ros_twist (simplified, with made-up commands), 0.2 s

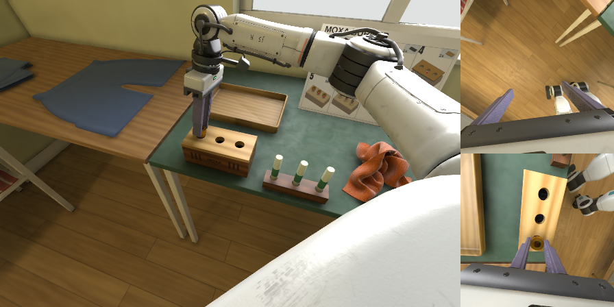R 565 -188 908, -2 21 -98, -65 74 17, 34. L 399 300 1013, 0 0 -100, 0 -100 0, 128. Base. Head -30 48. Camera 138 -39 1289, 58 -34 -74, -50 -87 0

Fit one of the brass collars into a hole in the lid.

right_twist: {linear: {x: -0.001, y: -0.005, z: -0.016}, angular: {x: -0.10, y: -0.09, z: 0.00}}
right_gripper: {position: 0.024}
left_twist: {linear: {x: 0.000, y: 0.000, z: 0.000}, angular: {x: 0.00, y: 0.00, z: 0.00}}
left_gripper: {position: 0.128}
cmd_vel: {linear: {x: 0.000, y: 0.000}, angular: {z: 0.00}}
head: {pan: 0.00, tilt: 0.00}
